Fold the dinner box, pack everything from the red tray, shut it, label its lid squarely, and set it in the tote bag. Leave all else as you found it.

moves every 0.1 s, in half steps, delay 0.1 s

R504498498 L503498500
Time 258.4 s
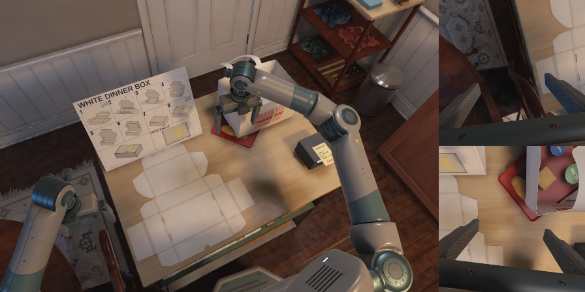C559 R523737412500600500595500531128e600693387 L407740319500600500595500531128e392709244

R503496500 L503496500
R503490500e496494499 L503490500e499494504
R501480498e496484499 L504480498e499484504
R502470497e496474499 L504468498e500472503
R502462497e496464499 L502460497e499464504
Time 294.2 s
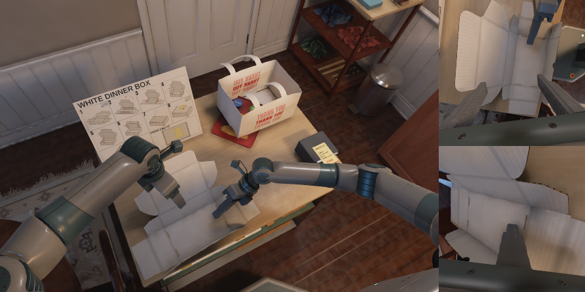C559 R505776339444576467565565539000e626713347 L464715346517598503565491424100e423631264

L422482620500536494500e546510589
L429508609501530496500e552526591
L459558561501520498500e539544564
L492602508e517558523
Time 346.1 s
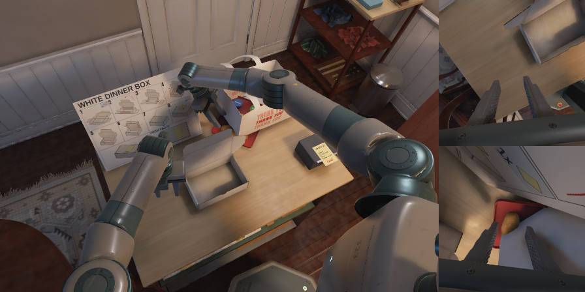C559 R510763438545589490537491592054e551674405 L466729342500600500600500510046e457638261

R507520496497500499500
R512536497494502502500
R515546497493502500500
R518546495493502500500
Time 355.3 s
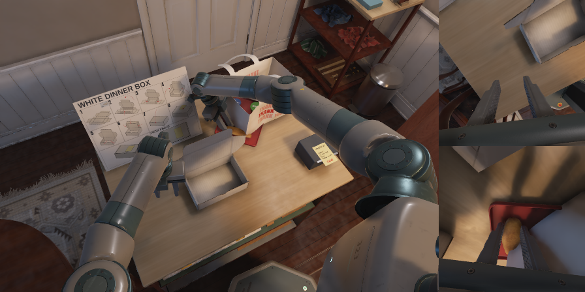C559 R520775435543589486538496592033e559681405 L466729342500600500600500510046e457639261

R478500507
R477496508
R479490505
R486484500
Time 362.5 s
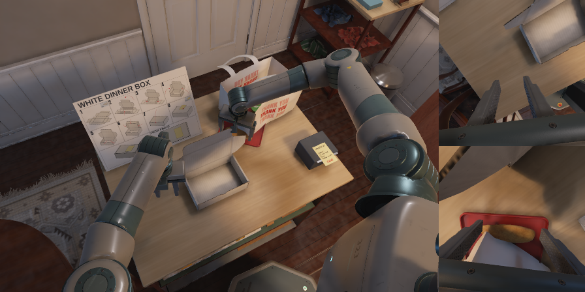C559 R526768426504599511406500535114e600663418 L466729343500600500600500510046e457639261

hold
hold
hold
hold
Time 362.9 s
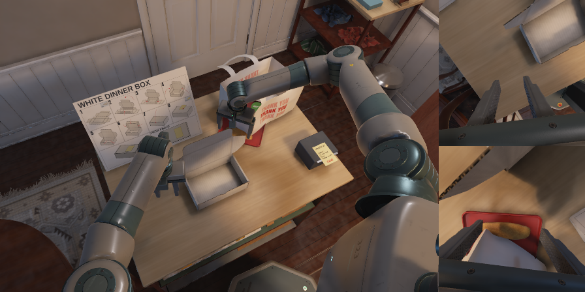C559 R524764425504599510406500535114e600662418 L466729343500600500600500510046e457639261

hold
hold
R501498497
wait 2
R513504498506498498514
R524512500512498497500
R532524508517498493500
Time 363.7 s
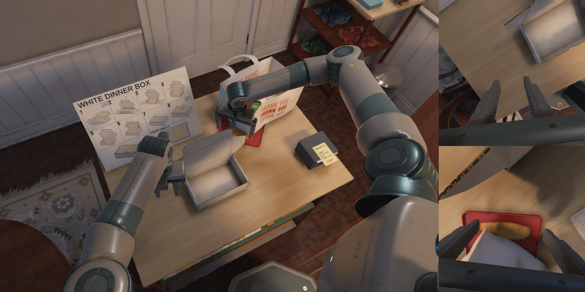C559 R526765426505599512406500534128e600662418 L466729343500600500600500510046e457639261

R527532515520500494500
R521536520518500495500
R516536520514500495500
R512532518509500496500
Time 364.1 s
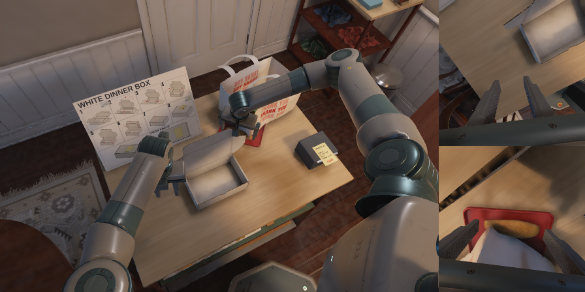C559 R530772429508597523406500534128e600665417 L466729342500600500600500510046e457639261

R507526514
R503518508
R502512503
R502508499
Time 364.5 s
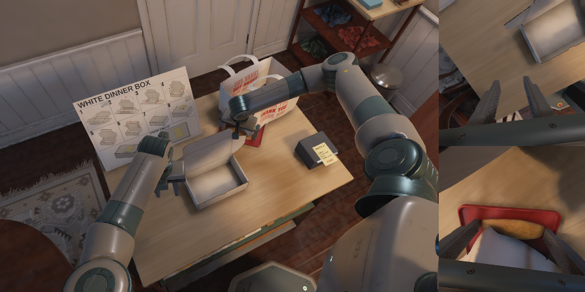C559 R530776431509597524406500534128e598668417 L466729343500600500600500510046e457639261

R503506498
hold
hold
hold
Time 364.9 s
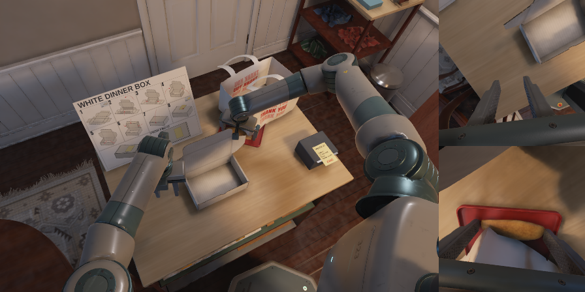C559 R530776431509597524406500534128e598668416 L466729342500600500600500510046e457639261

hold
R503504498500500500487
hold
hold
hold
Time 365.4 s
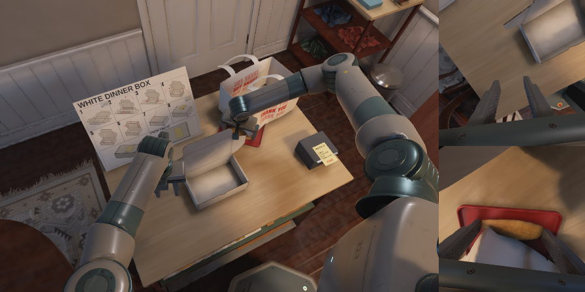C559 R531776431509597524406500534120e598668416 L466729342500600500600500510046e457639261

hold
hold
R502504499500500500494
hold
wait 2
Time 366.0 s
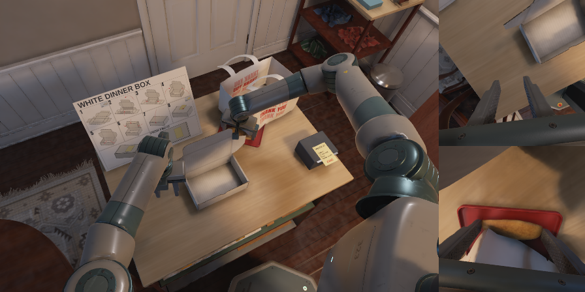C559 R531776431509597524406500534119e598668416 L466729342500600500600500510046e457639261

R502500496500500500492
R502496496
R501494494500500500504
R499494491500504500500
R498496489
R497496488500506500500
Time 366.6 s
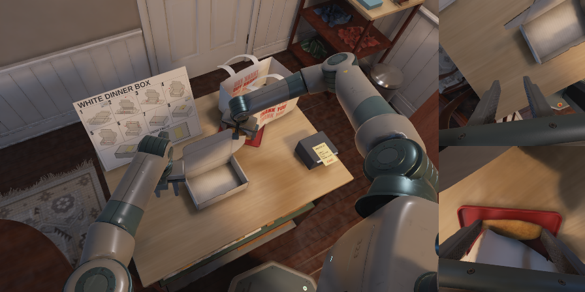C559 R530776430509597524407500536118e598668416 L466729343500600500600500510046e457639261

R497496488498506501500
R497496488498506501500e488500501
R498498489498506501500
R496498491
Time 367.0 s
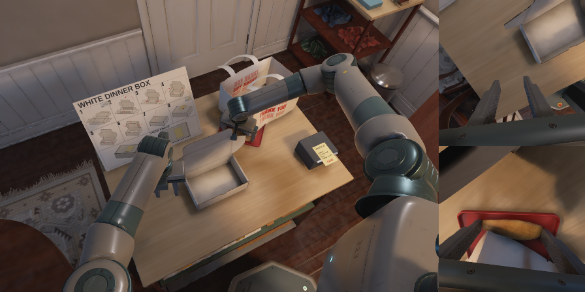C559 R530776429510597523408500539118e597668416 L466729342500600500600500510046e457638260

R497496492500504500500
hold
hold
hold
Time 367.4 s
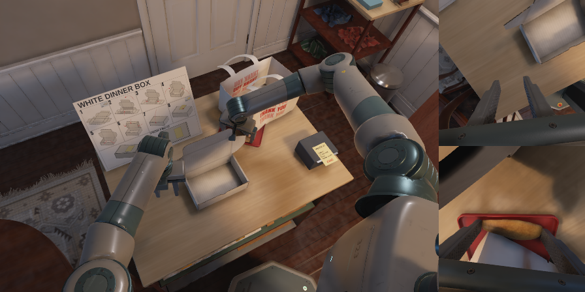C559 R529776428510597522409500540118e597668416 L466729343500600500600500510046e457638261

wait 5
R502494496
R501492494500498500500
R501488494498498501500
R499484496
R498480494497500502500
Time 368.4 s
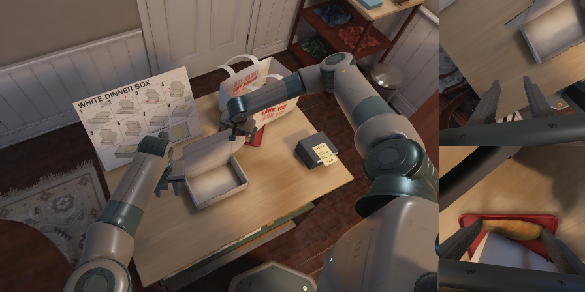C559 R529775428510597522408500540118e597667417 L466729342500600500600500510046e457639261

R499478491495500503500
R499476488494500502500
R500472486492500503500
R499470484492500503500
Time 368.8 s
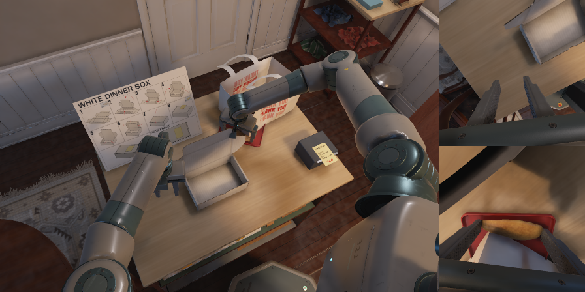C559 R529771426508598519408500539118e599665417 L466729343500600500600500510046e457639261

R499470484492500503500
R499478488
R500486493
hold
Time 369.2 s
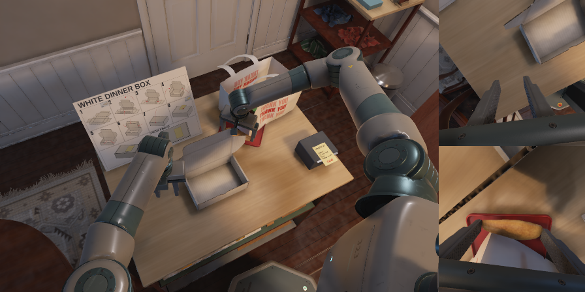C559 R529768425507599515408500539118e600663418 L466729342500600500600500510046e457639261

hold
hold
R530474480495498503500
R562452463492494506500
R595442451489494505500
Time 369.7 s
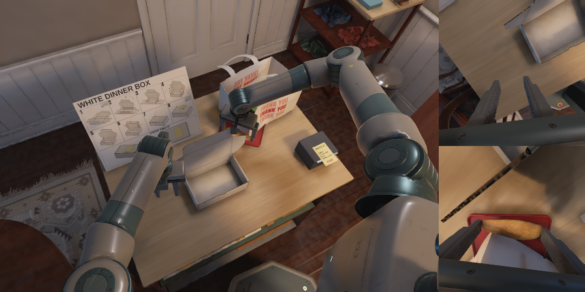C559 R530766423506599514408500539118e605659418 L466730343500600500600500510046e457639261

R608450446491492504500
R611464440494486502500
R604474430497478499500
R584484414499466498500
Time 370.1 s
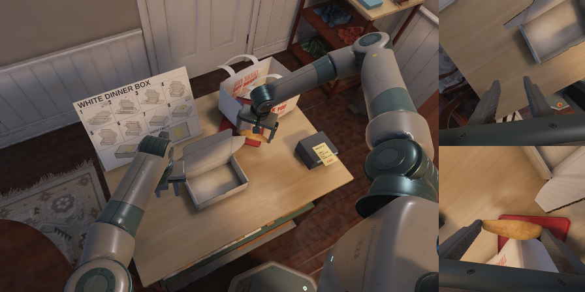C559 R548758415503599510406499533118e620646418 L466729342500600500600500510046e457639260

R559488402499456498500
R519492396500442500500
R482494394502432499500
R444496403503430501500
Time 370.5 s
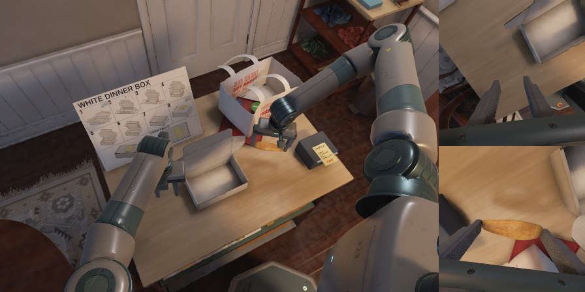C559 R556756397500599511400500500118e623645418 L466729342500600500600500510046e457639260

R421498411504438499500
R401498424506450501500e413584503
R390498434507460503500
R385498440507468503500
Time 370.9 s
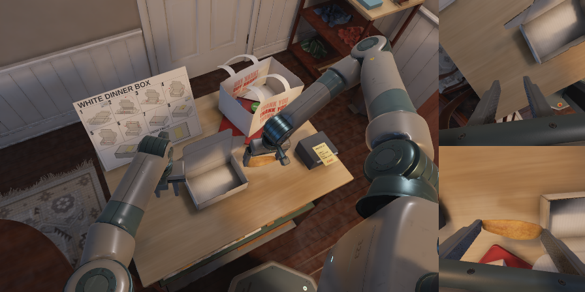C559 R541756383495599513405500468118e610659418 L466729343500600500600500510046e457639261

R384500443507472503500
R383502441511480505500
R387504443512488507500
R407504452512496507500
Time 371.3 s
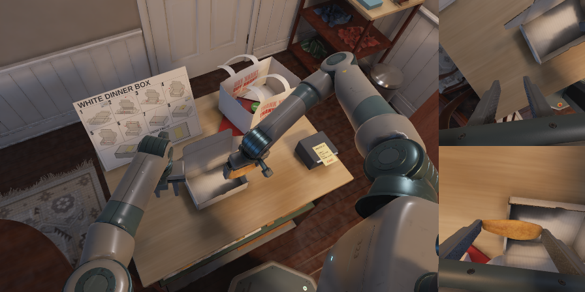C559 R523757375492598516410500456118e590673415 L466729343500600500600500510046e457639261

R429502463509498506500
R460500476
R482500488504500502500
hold
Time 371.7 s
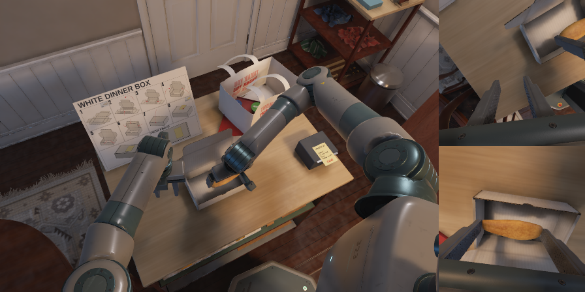C559 R512758369489597521411500455118e581679411 L466729342500600500600500510046e457639261

hold
hold
hold
R499526496
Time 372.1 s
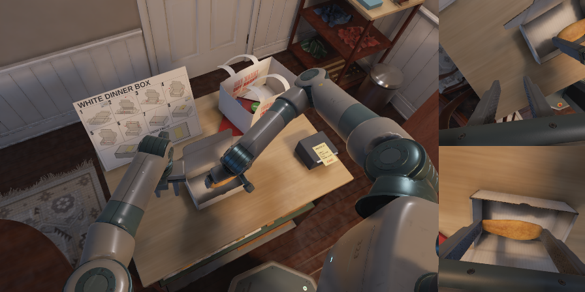C559 R512758369489597522411500455118e580679411 L466729343500600500600500510046e457639261

R499556496
R501580497
R501584497501502502500
R502570499
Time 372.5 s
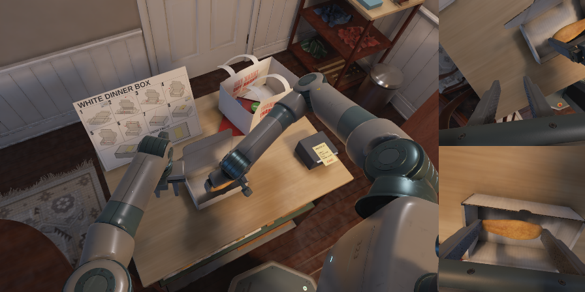C559 R511771369490597522410500456118e580684409 L466729342500600500600500510046e457639261

R502552496
R502528499
hold
hold
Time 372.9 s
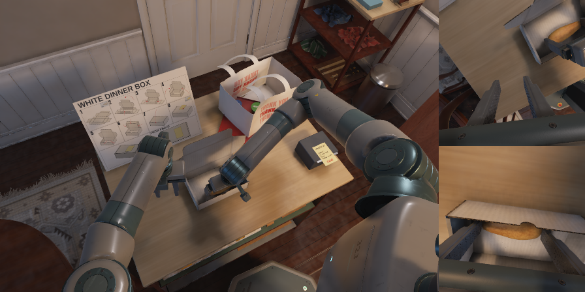C559 R511776369489597522410500456118e581687407 L466729342500600500600500510046e457639261

hold
R502498496500500500515
R502498496500500500508
R502494496
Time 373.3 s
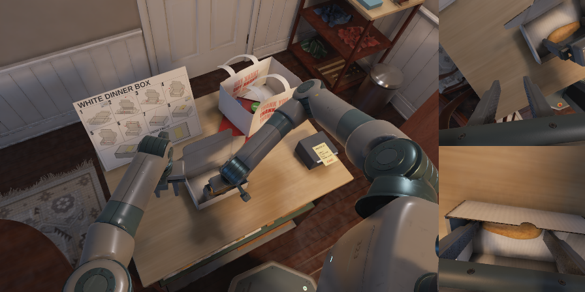C559 R511776369489597522410500456126e581687407 L466729342500600500600500510046e457639261

R501478494
R502456492
R502428489
R504408488500504500460
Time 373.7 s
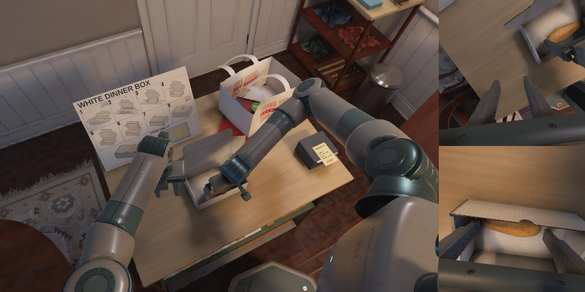C559 R512769368489597522410500456112e580685408 L466729343500600500600500510046e457639261

R510396491493522497460
R519392497487544495466
R543408510482572495500
R563426522482592498500e550452527
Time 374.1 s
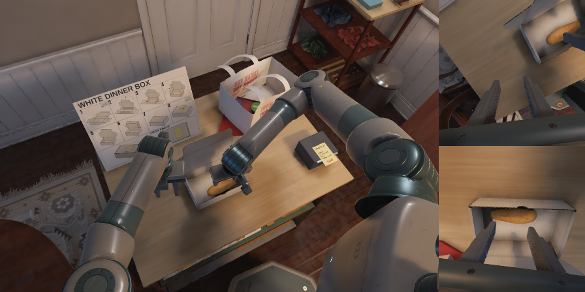C559 R516752368496599517402499483063e581678411 L466729342500600500600500510046e457639261

R579442531484606501500
R582446536487610502500
R580446543488610501500
R576444552488610501500
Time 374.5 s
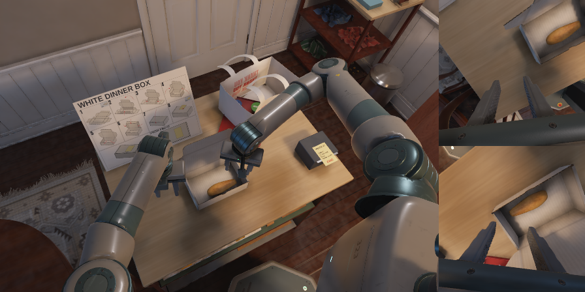C559 R528744374502600509407499538063e595669416 L466729343500600500600500510046e457639261

R572440572491610504500
R571438592494610506500
R567434607497608507500
R561434616497608507500
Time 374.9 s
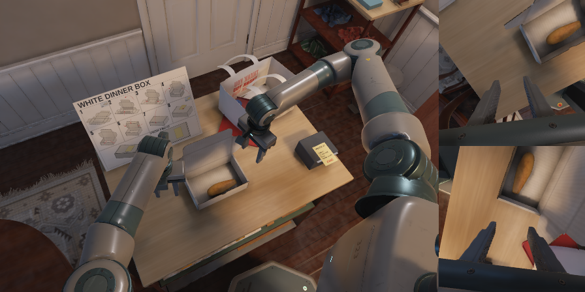C559 R541733391503600503456499590063e614651419 L466729343500600500600500510046e457639261

R551438622497606507500
R538444629497606507500
R521452635500600507500
R506460641501596509500
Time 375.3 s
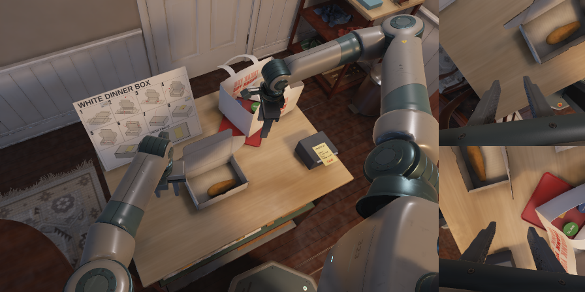C559 R546724414500600500517500599063e628632417 L466729342500600500600500510046e457639260

R491470644503590508500
R482476645504588507500
R472484644503582505500
R461490642503576505500
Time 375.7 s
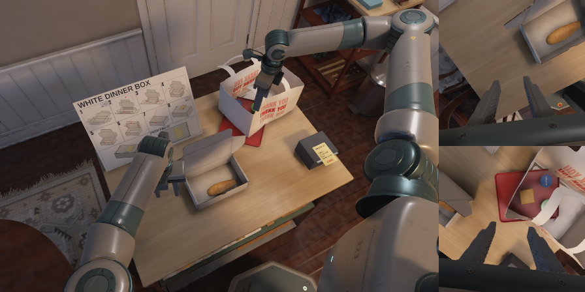C559 R544720436496600502558501581063e627632417 L466729343500600500600500510046e457639260

R447500637503570508500
R440506630504562507500
R446508606504550507500e418568514
R458508577505536504500e433548509
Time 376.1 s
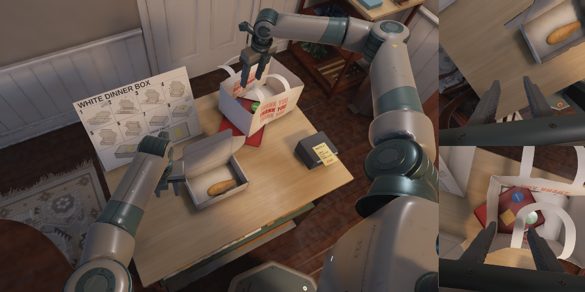C559 R533721460493600504586504551063e616644420 L466729343500600500600500510046e457639260

R476504543504520502500
R488500515
hold
hold
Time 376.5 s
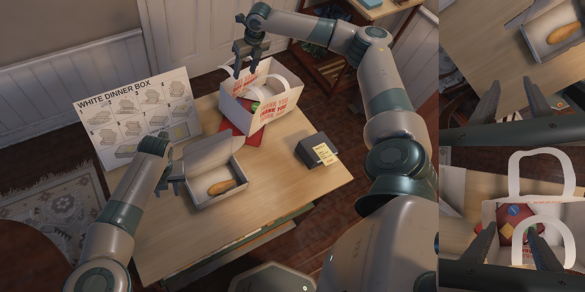C559 R531721464493600505589504545063e611647420 L466729342500600500600500510046e457638260

hold
hold
hold
R496534512499486506500
R494568523497474509500
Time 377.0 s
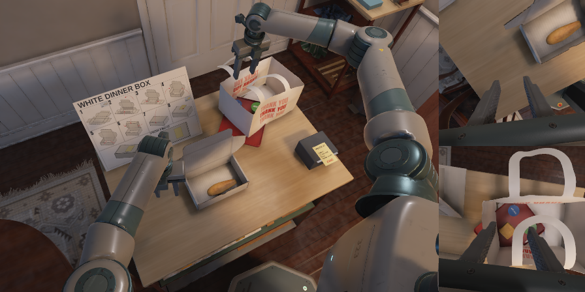C559 R531722464493600506589504546063e611647420 L466729343500600500600500510046e457639260

R495600528495470511500
R496608522497476509500
R498614511499486506500
R499614503
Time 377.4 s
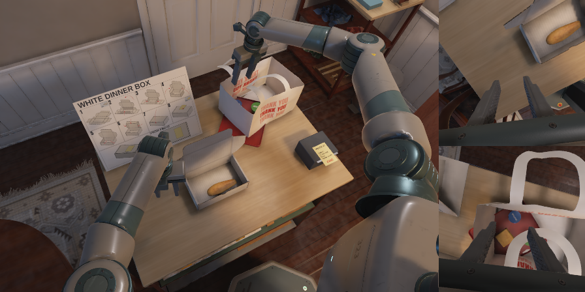C559 R529741469487599501580510559063e606655419 L466729343500600500600500510046e457639260

R501612497
R500612493
R502612489
R504610488
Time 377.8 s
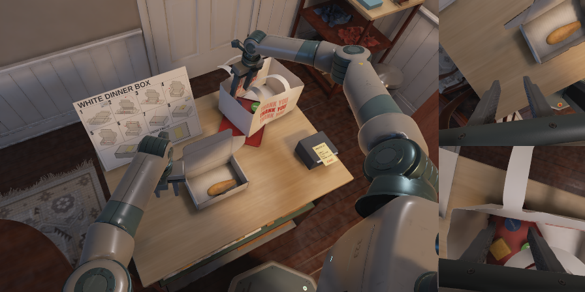C559 R529758469486599501579511560063e601665417 L466729342500600500600500510046e457638260

R505592489
R503568493
R501538494
hold
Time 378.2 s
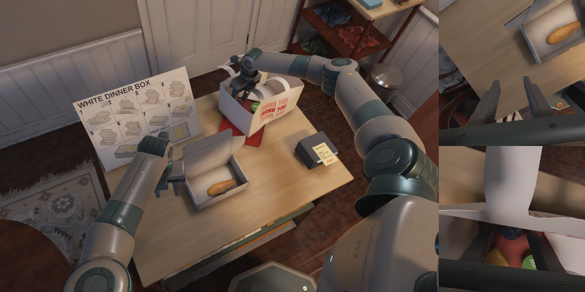C559 R530774468486599501579510560063e597673415 L466729343500600500600500510046e457638260

hold
R502496499500500500500
hold
R501496497500500500474
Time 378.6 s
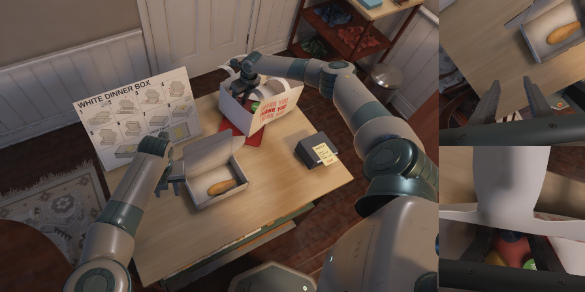C559 R530775468486599501579510560063e597673414 L466729342500600500600500510046e457638260

hold
hold
hold
hold
R502498496500500500493
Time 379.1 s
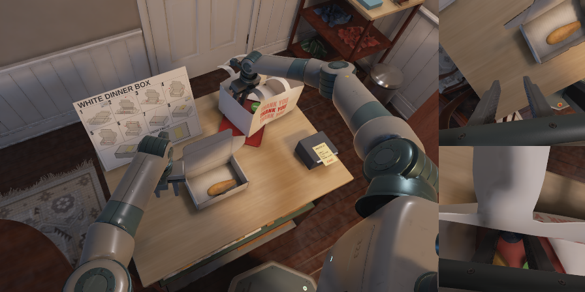C559 R530775468486599501579510560043e597673414 L466729342500600500600500510046e457639260

R502498496500500500504
hold
hold
hold
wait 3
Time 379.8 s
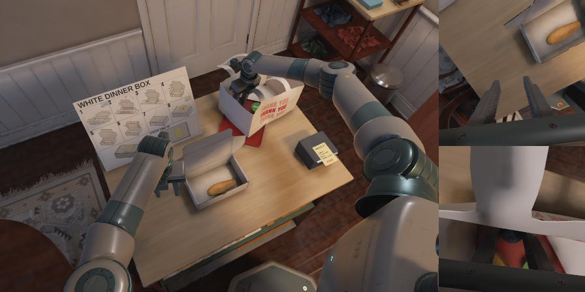C559 R530775468486599501579510560043e597673414 L466729342500600500600500510046e457639260

hold
hold
hold
hold
hold
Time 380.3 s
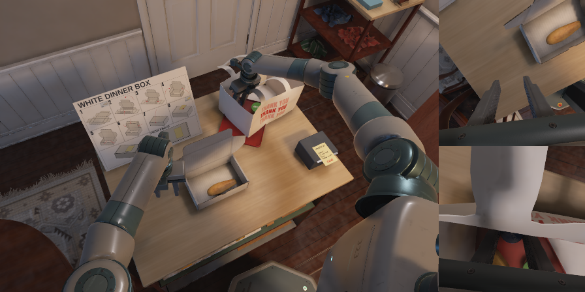C559 R530775468486599501579510560043e597673414 L466729342500600500600500510046e457639260

hold
R502496499
hold
hold
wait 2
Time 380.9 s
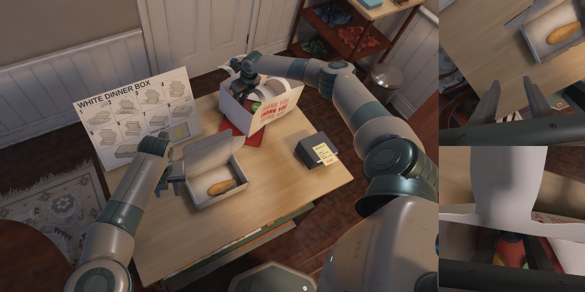C559 R530775468487599501579510560043e597673414 L466729342500600500600500510046e457639260

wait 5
R501480497
R500460500500498500500e500480507
R498432504501490502500e509464513
R499408506501480502500
R499382506502474499500
